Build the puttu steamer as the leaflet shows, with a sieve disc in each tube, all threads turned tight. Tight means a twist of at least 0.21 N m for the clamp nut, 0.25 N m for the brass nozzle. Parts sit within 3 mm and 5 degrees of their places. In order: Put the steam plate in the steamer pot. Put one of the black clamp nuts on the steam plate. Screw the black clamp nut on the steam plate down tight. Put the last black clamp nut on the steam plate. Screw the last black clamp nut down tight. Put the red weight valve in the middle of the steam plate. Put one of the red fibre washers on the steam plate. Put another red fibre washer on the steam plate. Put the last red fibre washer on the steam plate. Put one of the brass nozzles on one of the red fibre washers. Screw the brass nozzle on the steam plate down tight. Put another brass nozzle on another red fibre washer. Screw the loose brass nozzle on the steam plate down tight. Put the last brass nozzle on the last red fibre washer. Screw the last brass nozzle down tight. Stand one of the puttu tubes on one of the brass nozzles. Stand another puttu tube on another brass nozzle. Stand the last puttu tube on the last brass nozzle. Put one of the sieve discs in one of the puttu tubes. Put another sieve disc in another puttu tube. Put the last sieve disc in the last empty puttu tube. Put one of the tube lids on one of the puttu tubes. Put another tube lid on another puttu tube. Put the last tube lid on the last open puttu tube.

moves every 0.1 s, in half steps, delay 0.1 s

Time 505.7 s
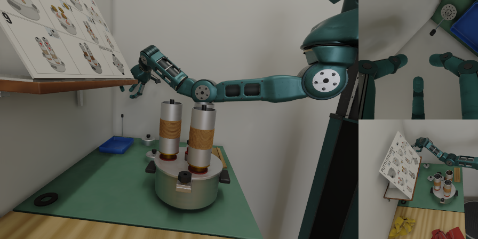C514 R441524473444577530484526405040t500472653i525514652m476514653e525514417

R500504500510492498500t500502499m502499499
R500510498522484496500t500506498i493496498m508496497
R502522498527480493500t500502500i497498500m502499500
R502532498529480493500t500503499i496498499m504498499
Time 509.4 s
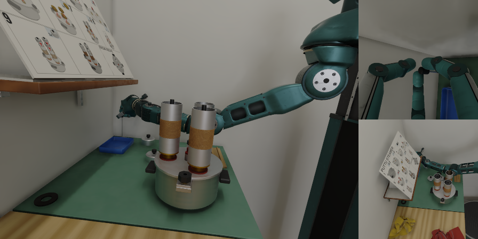C514 R431553478439548563533588465014t500485652i513508652m486508652e534540412

Rt500513495i485491492m515491492
Rt500509496
Rt500504499
Rt500502499
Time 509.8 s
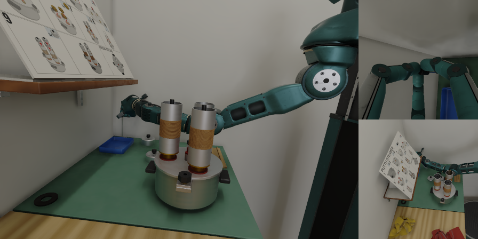C514 R431553478439548563533588465004t500495648i511506651m488507651e534540412

R502492500
R500482500
R500474500
R500472500
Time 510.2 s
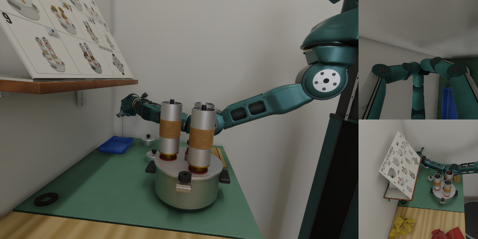C514 R431550478439548563533588465004t500495648i511506651m488507651e534540412

R500480500
R500488500
hold
hold
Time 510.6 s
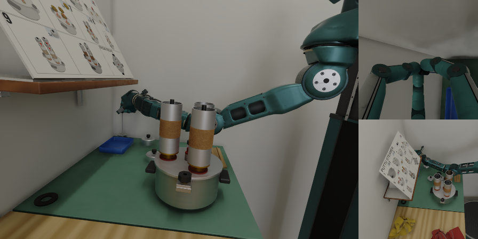C514 R431547478439548563533588465004t500495648i511506651m488507651e533540412

hold
R509486496498496502500
R519474491497490505500
R531468482495486505500
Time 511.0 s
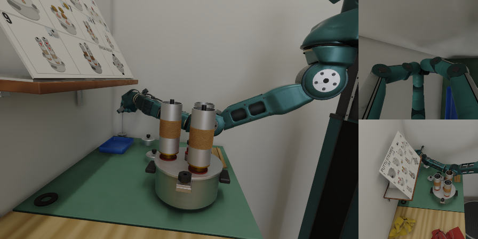C514 R433545477437548561533588465004t500495648i511506651m488507651e536543412

R540470473493484505500m514493493
R541474468493482505500i486493493m514493493
R536482471491486506500i486493492m514493492
R525486481493490505500i486493492m514493492
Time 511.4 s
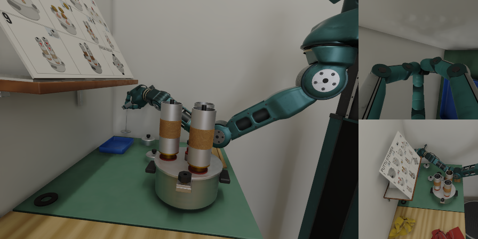C514 R439540472429548552533587464004t500495648i511506651m488507651e542551412

R513494492i486493492m514493492
R504500497498498500500i486493492m514493492
Ri486493492m514493492
Ri486493492m514493492
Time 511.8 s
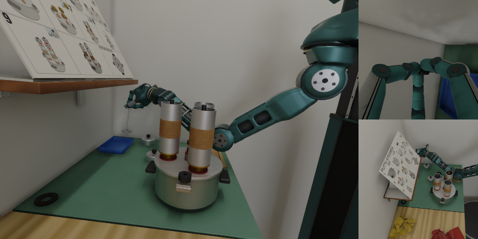C514 R442539470427549548533587463004t500495648i511506651m488507651e545554411

R500494500i486493492m514493492
R500482500i486493492m514494492e498482500
R500466500i486493492m514494492e500464500
R500452500i486493492m514494492e500452500
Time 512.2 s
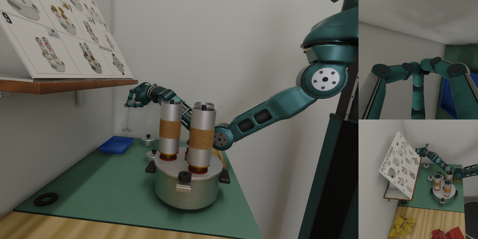C514 R442537470427548548533587463004t500495648i511506651m488507651e544553412

R500452500i486493492m514494492e500452500
R500456500i486493492m514494492e500456500
R500470500i486493492m514494492e502468500
Ri486493492m514494492
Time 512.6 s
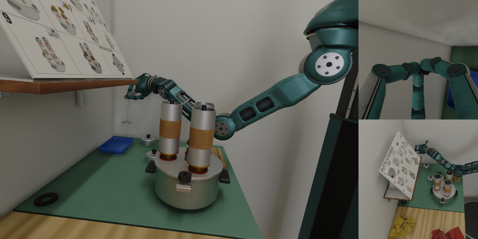C514 R442527470427548548533587463004t500495648i511506651m488507651e544542412

Ri486493492m514494492
Ri486493492m514494492
Ri486493492m514494492
Ri486493492m514494492
R506500497i486493492m514494492
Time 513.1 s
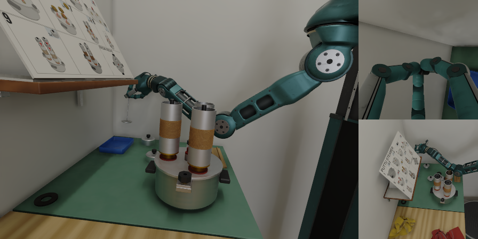C514 R442527470427549548533587463004t500495648i511506651m488507651e544542412

R518506489502500500500i486494492m514494492
R537518479504498497500t500501499i486494492m514494492
R557528466506498497500i486494492m515494492
R571536455506498497500i486494492m515494492
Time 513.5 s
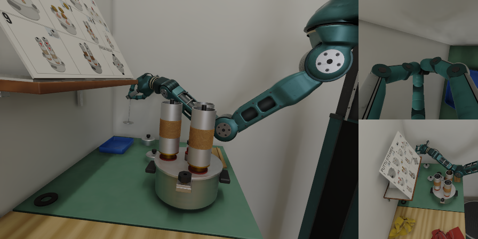C514 R447529467427548548534587464004t500495648i511506651m489507651e550548409

R576540446504498497500i486494492m514494492
R577542444504496497500i486494492m514494492
R575540442504496497500i486494492m515494492
R573538440506496497500i486494492m515494492
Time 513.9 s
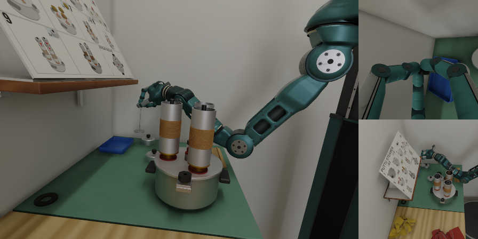C514 R462537456427548548536588468004t500495648i511506651m489507651e565561401

R569536443507498495500i486494492m515494492
R558536449505498495500i486494492m515494492
R533536470504498497500i486494492m515494492
R512532488i486494492m515494492
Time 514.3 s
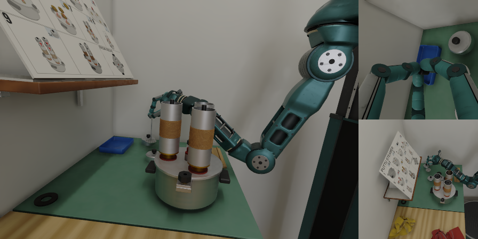C514 R475545446427548549539588472004t500495648i511506651m489507651e579567394

R500520500i486494492m515494492
R498506500500500498500i486494492m515494492
R500500500i485494492m515494492
Ri486494492m515494492
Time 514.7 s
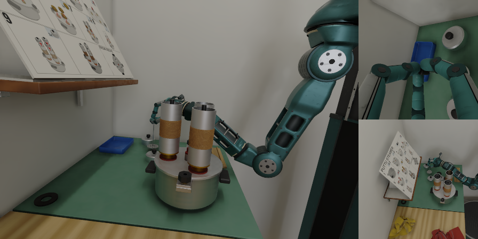C514 R476548445427548549540588473004t500495648i511506651m489507651e580567393

R502504500t500501500i485494492m515495492
R500516500i485494492m515495492
R500526500i485494492m515495492
R500524500i485494492m515495492
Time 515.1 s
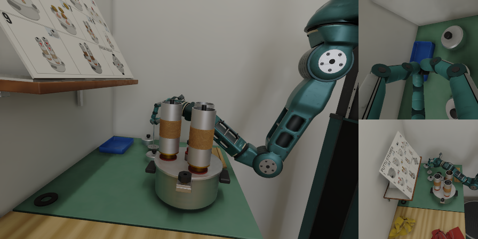C514 R476550445428548549540587473004t500494648i511506651m489507651e581568393

R502518500500500502500i490496495m510496495
Rt500501500i498499499m502499499
Rt500499500i501500500m499500500
Rt500498500i501501500m499501500
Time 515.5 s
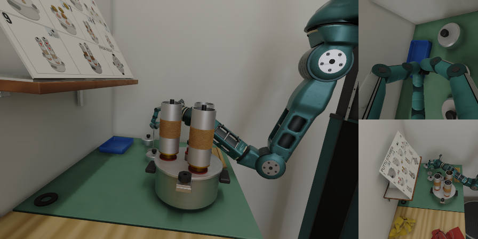C514 R476553445427548549539588473006t500495648i512507652m487507652e582568393

Rt500497500i501501500m499501500
Rt500497500i502501499m498501499
Rt500490502i506504500m494504500
Rt500489502i507504500
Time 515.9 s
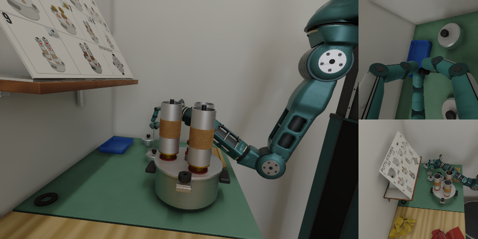C514 R476553445427548549539588473013t500490649i515508651m485509651e582568393

Rt500489503
Rt500493502i502501501m498501501
R502496498
R507486495t500498501
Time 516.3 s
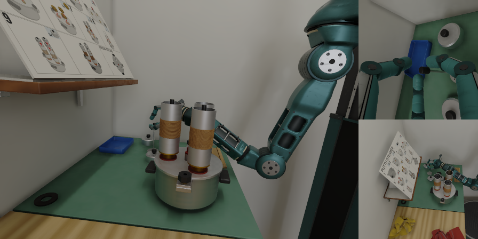C514 R476553445427548549539588473028t500479652i520511652m480511652e582568393

R512474490
R516468489
R515472491
R509486494
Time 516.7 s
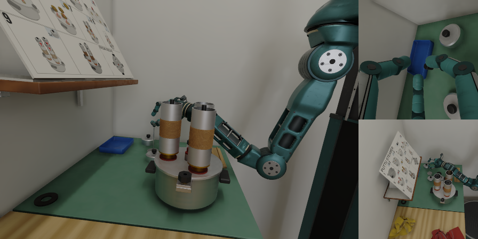C514 R479547443427548549539588473028t500478652i519511653m480511653e583568392

R502496498
hold
hold
R498498502490504490500t500499500i501500500m499500500
R498496502480508477500
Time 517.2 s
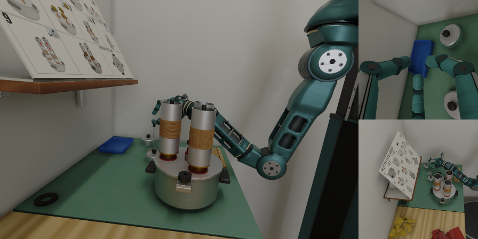C514 R479547443428549549540587472028t500478652i519511653m480511653e581568393

R496492503475508472500
R494494501474508470500
R494494503475508472500
R492492503475506472500
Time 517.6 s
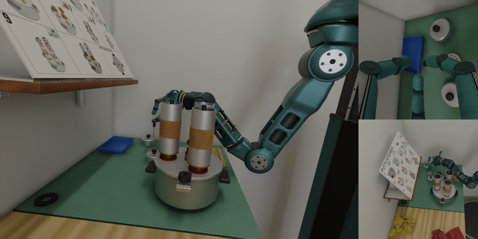C514 R479546443442569543553572455030t500477652i520512653m480512653e567562397

R493492505474506470500
R491490506474506470500
R491490508475508472500
R489488508475508472500
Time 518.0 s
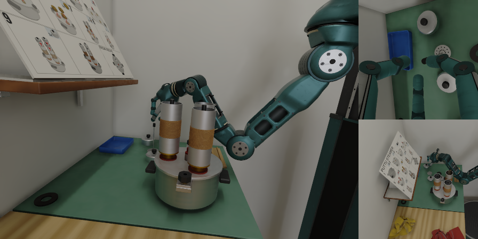C514 R478546444459586531563551442030t500477652i520512653m480512653e553552403

R491488506475508472500
R491488506474506470500
R491490506475508472500
R493490505477508472500
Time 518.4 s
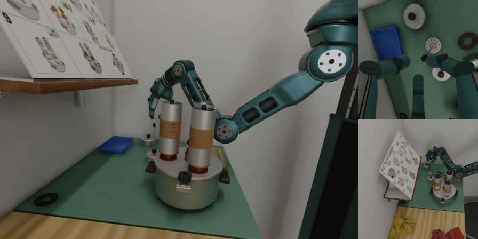C514 R476544445479597516568526431030t500477652i520512653m480512653e541539409

R495494505477510472500
R494496503479510473500
R498498502487506482500
R500498500
